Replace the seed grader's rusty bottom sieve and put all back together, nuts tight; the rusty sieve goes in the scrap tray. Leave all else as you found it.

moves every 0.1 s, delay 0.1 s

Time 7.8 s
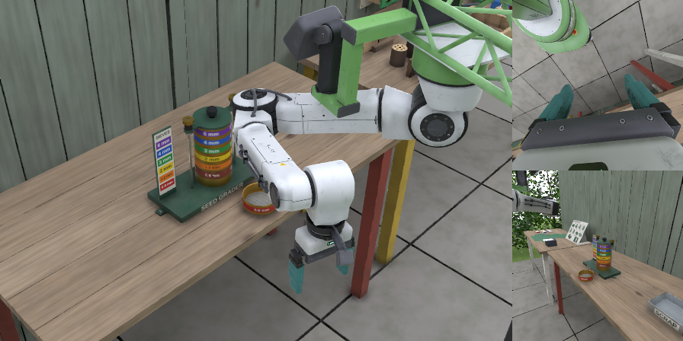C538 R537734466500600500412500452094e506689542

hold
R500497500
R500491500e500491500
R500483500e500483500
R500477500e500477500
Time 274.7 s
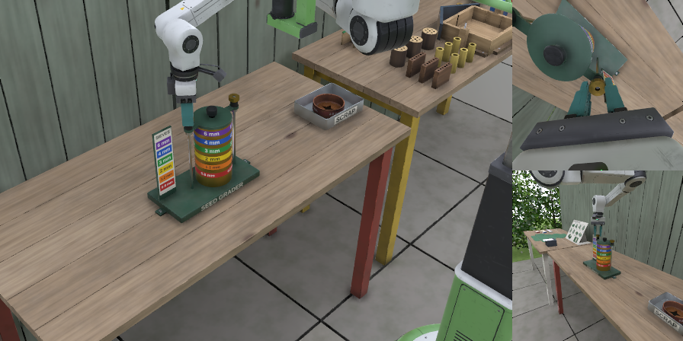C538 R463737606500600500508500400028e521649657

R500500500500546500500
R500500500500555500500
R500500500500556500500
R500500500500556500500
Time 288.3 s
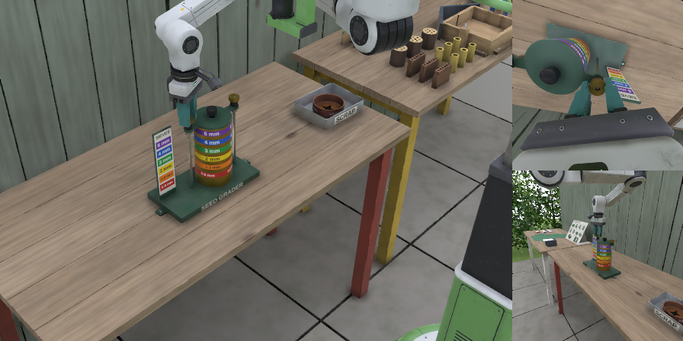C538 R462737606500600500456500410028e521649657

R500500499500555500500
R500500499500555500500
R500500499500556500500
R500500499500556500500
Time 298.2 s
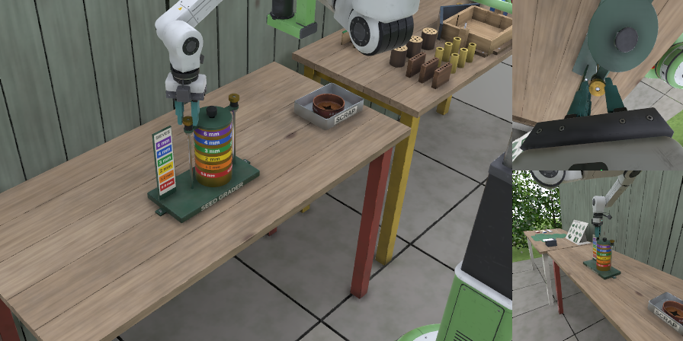C538 R463738606500600500599500488028e517639653

R500498500500513500500
R500499500500517500500
R500500500500497500500
hold
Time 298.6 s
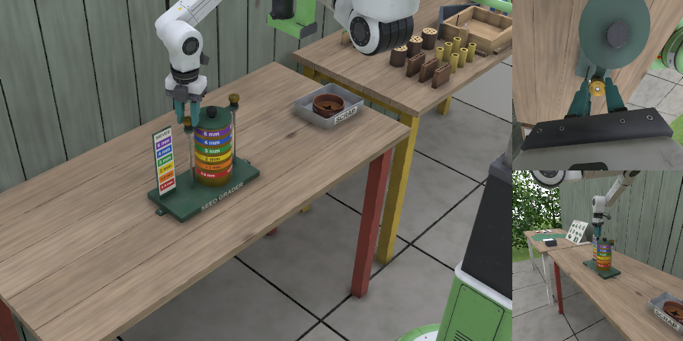C538 R463738606500600500596500473029e517638653

hold
hold
hold
R500500500500499500510
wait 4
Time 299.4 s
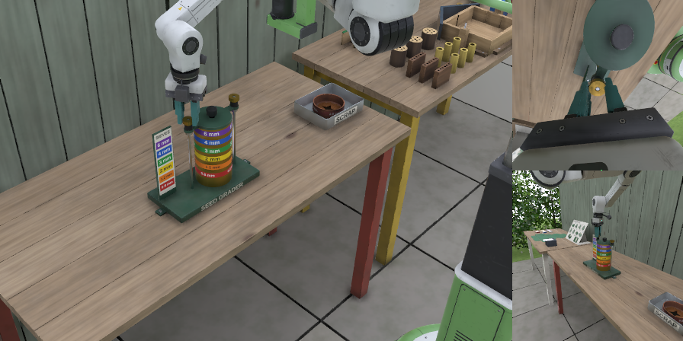C538 R463738606500600500598500481028e517638653

R500500500500500500500
R500497500500499500500
R500489500500494500500
R500482498500489500500
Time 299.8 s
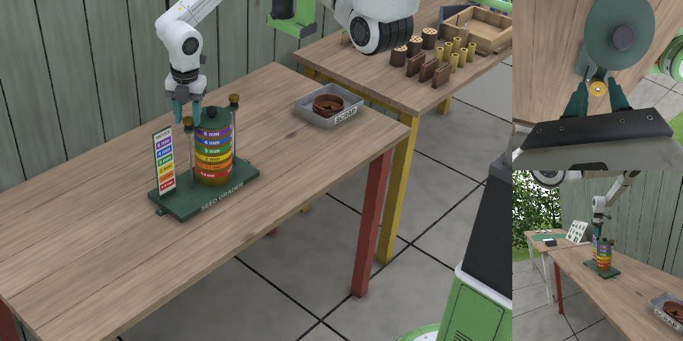C538 R462737606500600500598500482038e517638653

R504479490500486500500
R508479480500483500500
R512480471500482500500
R515482464500481500500
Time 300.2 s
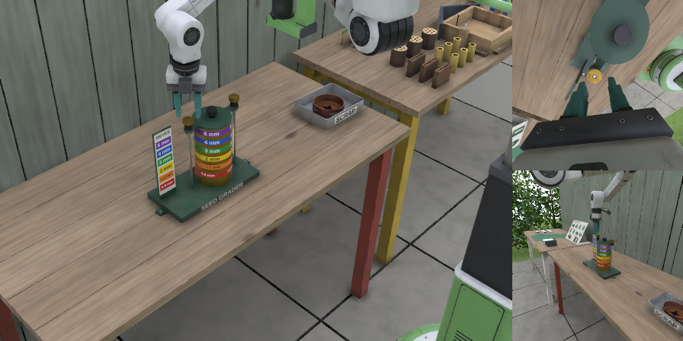C538 R464729602500600500600500502038e518633652

R517484460500481500500
R518486458500481500500
R518488459500482500500
R516489463500485500500
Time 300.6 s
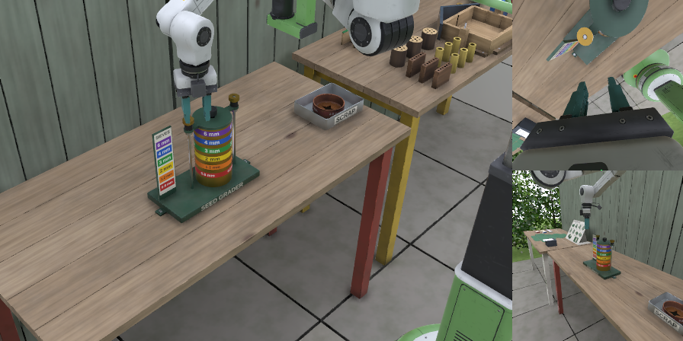C538 R471722585500600500595500531038e514628647

R513492470499488499500
R510495478499491499500
R505498489
hold
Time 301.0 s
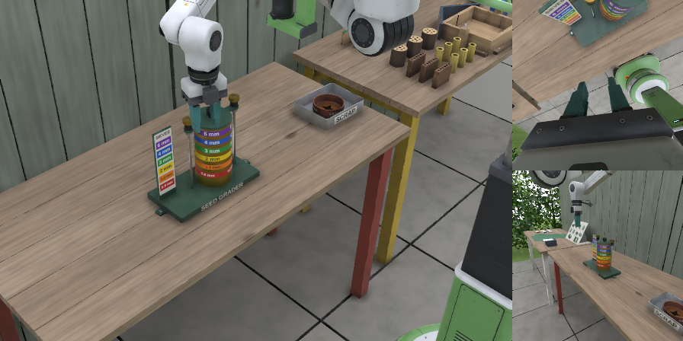C538 R477719572500600500588500548038e509626641

hold
hold
hold
hold
